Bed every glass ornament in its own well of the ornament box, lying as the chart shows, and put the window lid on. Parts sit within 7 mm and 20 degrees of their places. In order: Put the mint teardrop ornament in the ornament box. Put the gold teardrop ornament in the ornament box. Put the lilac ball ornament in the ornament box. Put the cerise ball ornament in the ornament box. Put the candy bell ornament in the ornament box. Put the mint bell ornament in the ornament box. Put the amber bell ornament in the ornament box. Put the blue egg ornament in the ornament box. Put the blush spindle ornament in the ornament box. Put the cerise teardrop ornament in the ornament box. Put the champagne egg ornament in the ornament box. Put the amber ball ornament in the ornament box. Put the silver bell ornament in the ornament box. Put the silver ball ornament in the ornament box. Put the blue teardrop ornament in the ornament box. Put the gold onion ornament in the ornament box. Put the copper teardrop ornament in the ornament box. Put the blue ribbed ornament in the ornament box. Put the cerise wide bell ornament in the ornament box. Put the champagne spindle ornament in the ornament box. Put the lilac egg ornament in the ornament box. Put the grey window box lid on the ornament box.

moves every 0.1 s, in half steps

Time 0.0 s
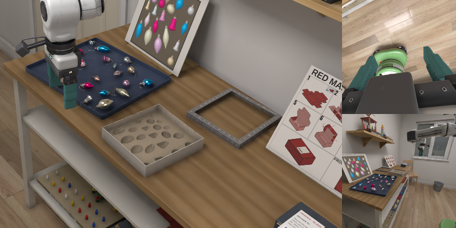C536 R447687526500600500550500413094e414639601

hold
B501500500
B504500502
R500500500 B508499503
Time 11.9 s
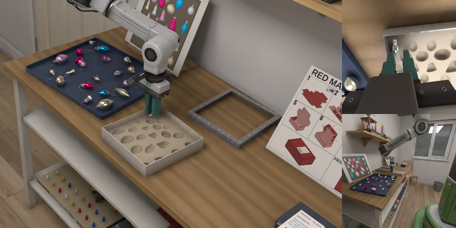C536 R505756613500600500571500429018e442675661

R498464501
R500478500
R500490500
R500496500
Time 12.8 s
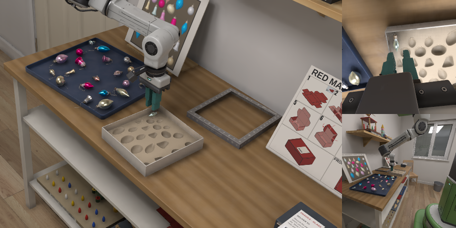C536 R505752613500600500571500429018e440676662

Re473550476
Re474548474
Re482534480
hold
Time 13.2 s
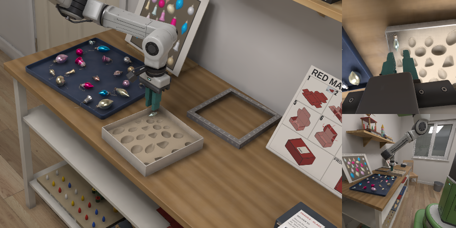C536 R505752613500600500571500429018e435685657

hold
hold
R493486504500504500506
R480472512500510500500
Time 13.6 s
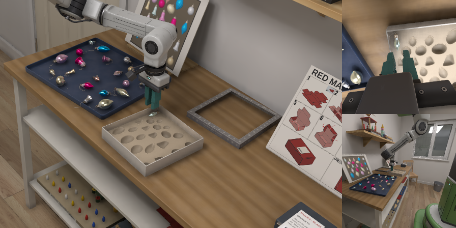C536 R504750613500600500569500428018e434685657

R451470532500526500500
R421476551500542500500
R401486563501550502500e404462560
R396494566501554502500e400452557
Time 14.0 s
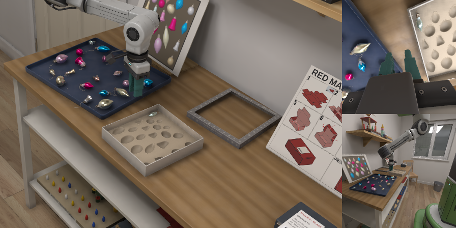C536 R487746624500600500545500411024e420680667

R395498569499556502500e394446552
R393500569498558501500e392440544
R392500567500556500500e394434538
R394500567501556502500
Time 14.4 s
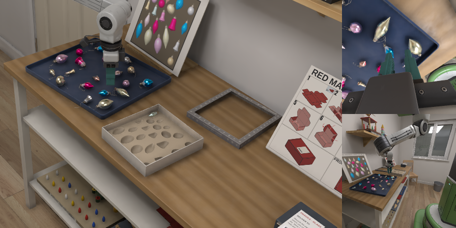C536 R465746639501600500505500400024e398667677

R394498567501556502500
R395498569500556500500
R395500569500556500500
R395500569501556502500
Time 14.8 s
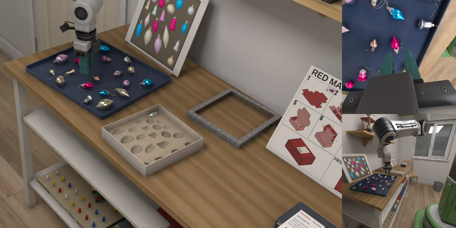C536 R443746653500600500465500406024e376651680

R394498567501556502500
R395500569500556500500e397456464
R396504568500556500500e385486445
R401512563500554500500e401498442
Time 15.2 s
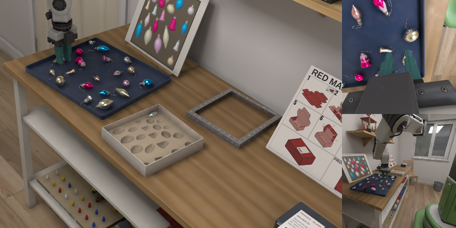C536 R421747668500600500431500427024e355641673

R421526551501544502500e440496463
R444540536501532502500
R470540519500518500500
R490532507
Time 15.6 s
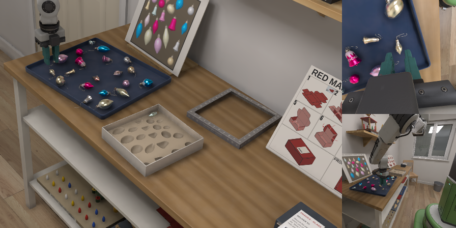C536 R410754674500600500418500442024e347642668

R498516501
hold
hold
R502512501500498500500e495522491
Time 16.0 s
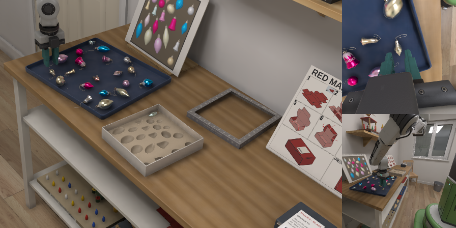C536 R410756674500600500418500442024e347643668

R503526503500496500500e490544480
R501534502e495546481
R498536501500498500497
R500530500500500500496
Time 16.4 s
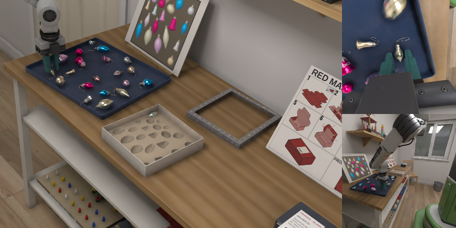C536 R411763675500600500420500440024e347651665

R502520499
R500510500
hold
R500500500500500500497
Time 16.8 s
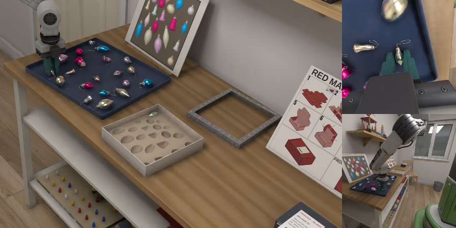C536 R411765675500600500419500441018e348654665

R500498500
R500498500500500500497
hold
hold
R500500500500500500496
R500500500500500500508
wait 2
R500468500
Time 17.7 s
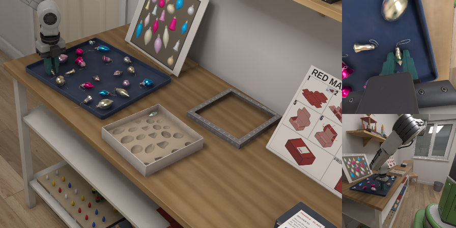C536 R411764675500600499419500441018e348653665

R501438498500498500500
R512426490500494500500
R530434479500486500500
R560452461500472500500
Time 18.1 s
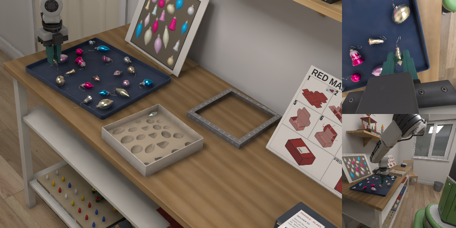C536 R415750672500600500424500435018e345646666

R588472444500458500500
R604488432501450502500
R605496429501448502500
R605500429500448500500
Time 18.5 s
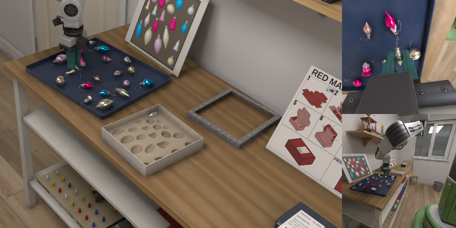C536 R436748658499600500452500413018e357658669

R607500431499448498500
R607500431500448500500
R605500429500448500500
R605500429502448499500
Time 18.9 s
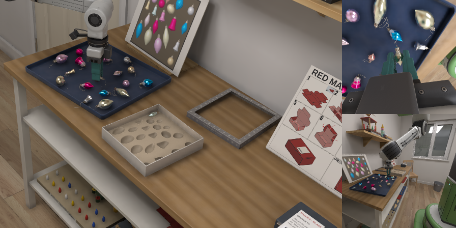C536 R458748643500600500487500401018e377676669

R605500431502448499500
R607500429500448500500
R605500429499448498500
R605500429501448498500
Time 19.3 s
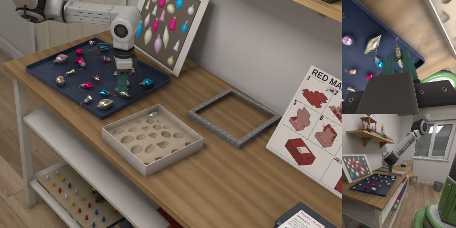C536 R480748628499600500525500403018e401690660

R605500431501450498500e612540448
R605500431499450498500e612528446
R604502432499450498500e607518445
R591504439501456498500
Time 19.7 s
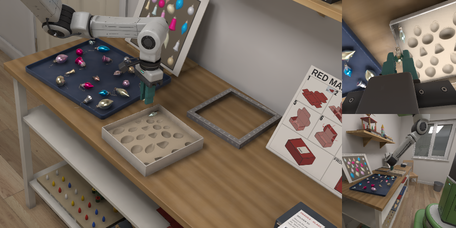C536 R502748613499600500558500418018e424697648

R576508452501464498500
R550510470499476498500
R529514486499488498500
hold
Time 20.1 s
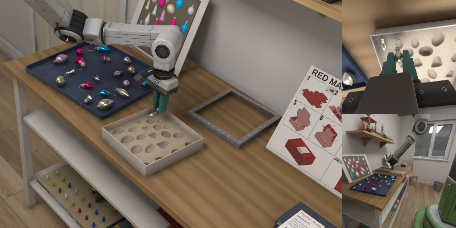C536 R511751607499600500569500428018e435698641

R504502501501498498500
hold
R500500500500500500500
hold
